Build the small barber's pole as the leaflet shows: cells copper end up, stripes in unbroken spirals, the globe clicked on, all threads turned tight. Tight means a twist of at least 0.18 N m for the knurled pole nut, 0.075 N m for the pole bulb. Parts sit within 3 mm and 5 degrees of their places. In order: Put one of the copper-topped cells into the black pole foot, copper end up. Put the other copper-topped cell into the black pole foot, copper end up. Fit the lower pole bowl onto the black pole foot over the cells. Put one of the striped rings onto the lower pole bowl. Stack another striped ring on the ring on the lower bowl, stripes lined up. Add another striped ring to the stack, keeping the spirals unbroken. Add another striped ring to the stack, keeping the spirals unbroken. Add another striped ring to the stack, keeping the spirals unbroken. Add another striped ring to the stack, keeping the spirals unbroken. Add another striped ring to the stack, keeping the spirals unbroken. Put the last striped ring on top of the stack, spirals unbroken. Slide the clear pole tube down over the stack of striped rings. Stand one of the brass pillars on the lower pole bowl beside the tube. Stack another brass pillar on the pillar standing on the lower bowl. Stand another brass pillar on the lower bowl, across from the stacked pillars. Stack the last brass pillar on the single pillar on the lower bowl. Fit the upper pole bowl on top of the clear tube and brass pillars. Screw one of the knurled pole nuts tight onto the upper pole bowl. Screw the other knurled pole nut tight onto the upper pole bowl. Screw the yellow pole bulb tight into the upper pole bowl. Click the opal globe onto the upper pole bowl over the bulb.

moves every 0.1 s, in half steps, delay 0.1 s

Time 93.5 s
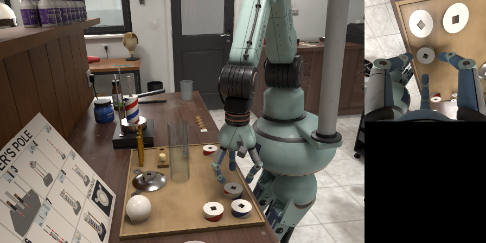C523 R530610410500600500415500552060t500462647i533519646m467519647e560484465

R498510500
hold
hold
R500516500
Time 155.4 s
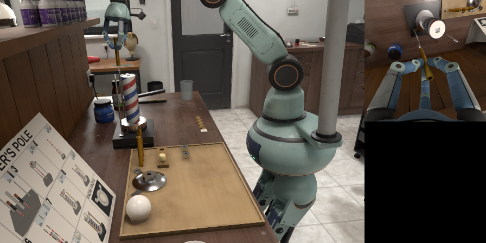C523 R437538522489597480450477417007t500489646i511506646m490506645e528494518

hold
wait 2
R500500502
R500502502
R500506500
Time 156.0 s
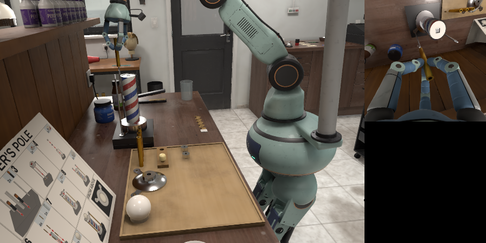C523 R437538522489597480450477417007t500489646i511506646m490506645e528494518

R500508500
R500508500
R500508500t501514493i480489487
hold
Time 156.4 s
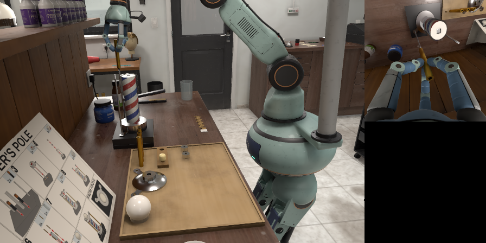C523 R437540522489597480450477417007t500489646i511506646m490506645e528494518

hold
hold
R502520500
R500540500
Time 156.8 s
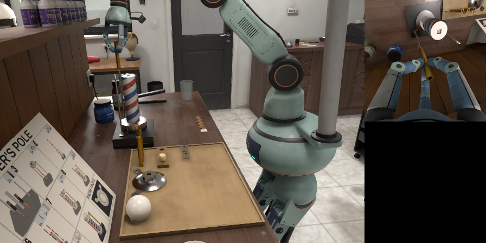C523 R437541522489597480450477417007t500489646i511507646m490506646e528494518

R500548500500500502500
R500550500498500502500
R502550502490500507500
R502552506485500511500
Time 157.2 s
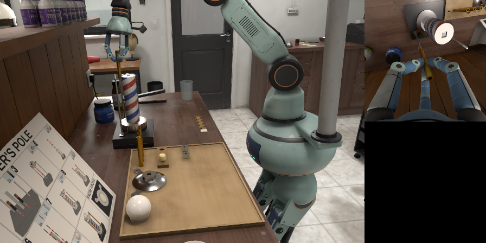C523 R437551522488597479450476417007t500489646i511507647m490506646e530492517

R502552506481500513500
R502554504481500513500
R502554504481500513500
R502554504479500513500
